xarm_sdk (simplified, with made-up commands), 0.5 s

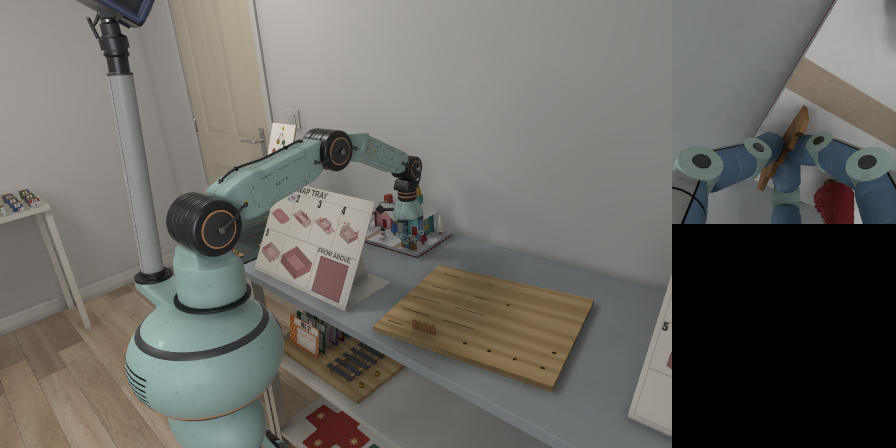R 669 40 37, -2 -1 -100, 100 6 -2, 0, tips 0 -9 147, 7 5 145, -5 5 146. Base. Camera -400 -899 701, 59 72 -38, 74 -66 -10
arm.set_servo_cartesian([669.2, 40.4, 36.8, -178.6, 0.4, 93.5])
arm.set_gripper_position(3)
arm.move_thumb(0.0, -8.7, 146.8)
arm.move_index(6.5, 5.3, 145.1)
arm.move_middle(-5.4, 5.2, 146.1)
base.move(0.0, 0.0, 0.0)

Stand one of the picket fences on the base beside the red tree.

arm.set_servo_cartesian([669.2, 40.4, 35.8, -178.6, 0.4, 93.5])
arm.set_gripper_position(82)
arm.move_thumb(0.0, -17.4, 146.8)
arm.move_index(13.7, 9.3, 145.5)
arm.move_middle(-13.2, 9.3, 146.5)
base.move(0.0, 0.1, 0.0)
